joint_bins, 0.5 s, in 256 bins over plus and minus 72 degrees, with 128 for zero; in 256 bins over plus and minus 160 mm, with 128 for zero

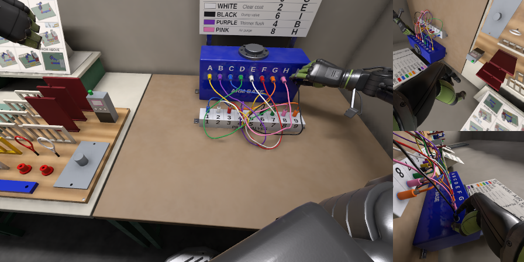R joints 100 96 -117 64 3 56 38, 451 -626 129, 79 -5 -61, 42 77 48, 15, tips 15 27 124, 15 68 125, 7 45 67, -10 42 58, -22 40 53. L joints 128 21 -125 57 -37 61 59, 664 137 332, 81 2 -59, 38 75 54, 14, tips 15 -26 124, 15 -68 126, 6 -43 74, -10 -40 66, -21 -39 60. Torso joints 389. Base. Head -26 49. Camera 93 -37 505, 59 -29 -75, -44 -90 0

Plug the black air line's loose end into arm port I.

128 135 136 135 118 127 136 37 129 129 128 128 126 128 128 126 132 128 127 133 128 127 130 128 128 128 128 128 128 128 37 128 128 128 128 128 128 128 128 128 128 128 128 128 128 128 128 128 128 128 128 128
